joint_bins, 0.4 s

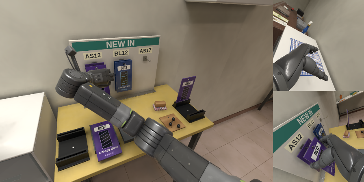R joints 72 0 -46 72 -24 -101 135, 707 -107 207, 89 0 -46, 1 -100 1, 85, tips 15 -3 124, 20 96 125, 4 97 125, -13 97 122, -28 93 108. L joints 51 41 -39 118 -17 -97 146, 594 320 220, 98 -1 -18, -1 -100 1, 96, tips 15 12 123, 21 -105 124, 4 -106 126, -13 -107 122, -28 -105 102. Torso joints 234. Base. Head -24 29. Camera 126 -35 500, 75 -36 -56, -40 -91 4

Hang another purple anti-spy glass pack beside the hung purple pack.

118 130 118 115 99 164 173 185 127 127 128 128 127 128 128 128 128 128 128 128 128 128 128 128 128 128 128 128 128 128 254 128 128 128 128 128 128 128 128 128 128 128 128 128 128 128 128 128 128 128 128 128
